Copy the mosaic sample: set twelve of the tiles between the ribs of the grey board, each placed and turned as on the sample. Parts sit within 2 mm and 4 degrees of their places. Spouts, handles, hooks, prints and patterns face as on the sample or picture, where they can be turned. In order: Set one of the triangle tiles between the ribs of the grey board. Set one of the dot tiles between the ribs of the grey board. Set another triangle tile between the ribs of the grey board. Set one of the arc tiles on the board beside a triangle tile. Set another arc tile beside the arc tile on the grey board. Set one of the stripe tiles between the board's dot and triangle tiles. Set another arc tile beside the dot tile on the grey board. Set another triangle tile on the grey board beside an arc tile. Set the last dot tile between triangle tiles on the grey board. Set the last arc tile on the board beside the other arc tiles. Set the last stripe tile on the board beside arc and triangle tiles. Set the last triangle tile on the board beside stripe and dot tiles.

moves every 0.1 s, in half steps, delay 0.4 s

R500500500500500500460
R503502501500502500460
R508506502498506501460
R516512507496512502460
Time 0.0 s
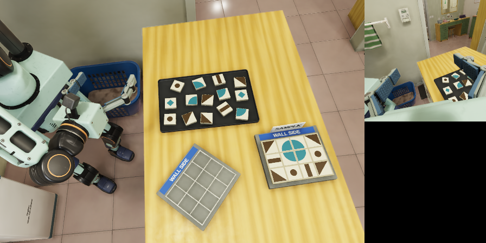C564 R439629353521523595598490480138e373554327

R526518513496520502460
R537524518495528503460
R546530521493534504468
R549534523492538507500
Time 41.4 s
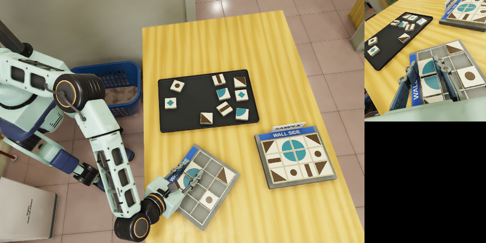C564 R490699305551558564578500438044e427619334

R502522504
R500512500
hold
R500502500
hold
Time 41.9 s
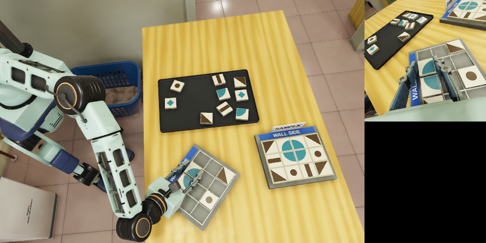C564 R490701306550558564579500438044e427621333

hold
R500500500500500500511
hold
hold
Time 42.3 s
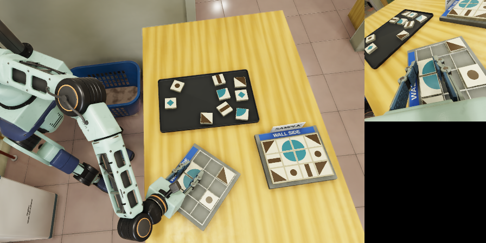C564 R490703306550558564579500438044e427622333

hold
hold
hold
R502488504
R505476513
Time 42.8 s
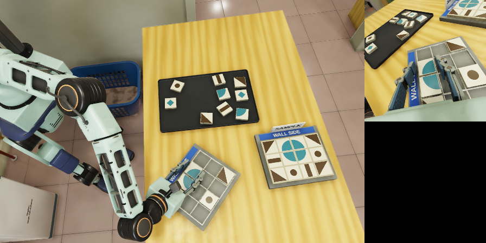C564 R490704306550558564579500438055e427622333

R518466538500506500500e515466544
R532464562500510500500e521456571
R543472582500512500500e518452583
R548480592502514499500e514456588
R549488598502516499500e510460588
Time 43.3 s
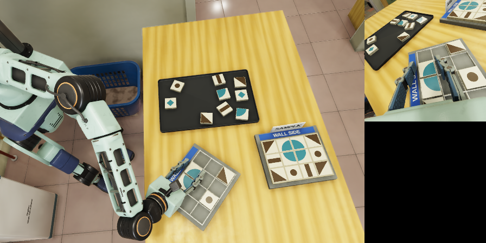C564 R490702306550558564579500438055e427620334

R549496598502516499500e504466587
R550500600502516499500e501472584
R549506598502514499500e498480579
R549514598502514499500e495486578
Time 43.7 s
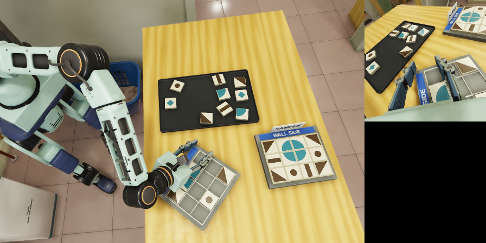C564 R498695321556558560573500432055e431610352

R549520594499516498500e495494574
R545528587499514498500e494502565
R534534570500512500500e498512547
R522532545502508499500e500516530
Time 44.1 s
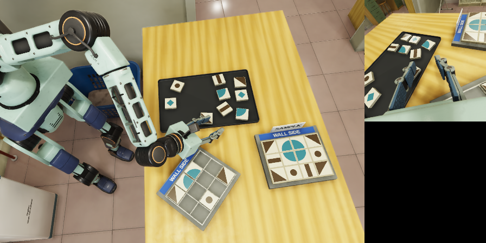C564 R509694343563556553565500424055e432604370

R511524519
R501516506
R501506502
hold
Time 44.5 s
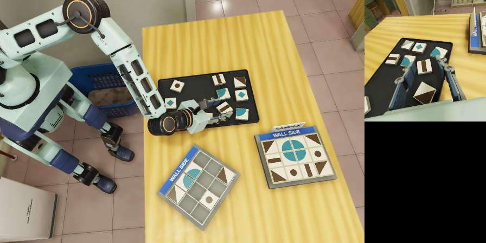C564 R520701364569556546555500417055e431604384

hold
hold
R500508500
R501514502
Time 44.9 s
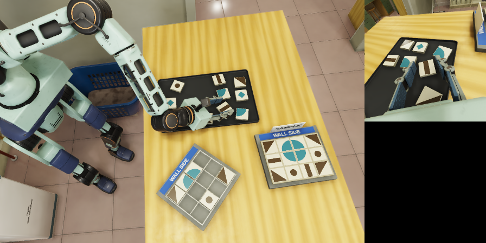C564 R521704367570555545554500416055e431607385

R501514502
R501508502
hold
hold
hold
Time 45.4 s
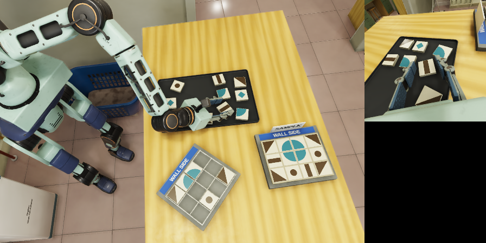C564 R521705367570555545554500416055e432608385

R500500500500500500481
hold
hold
hold
hold
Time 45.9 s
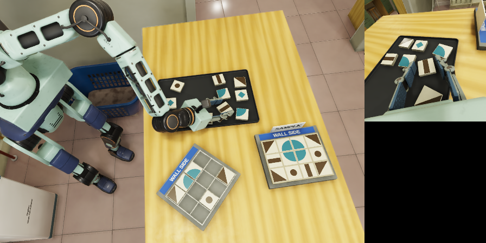C564 R522707368570555545554500416055e432608385

hold
R500494500
R500484500
R497470490500506500500
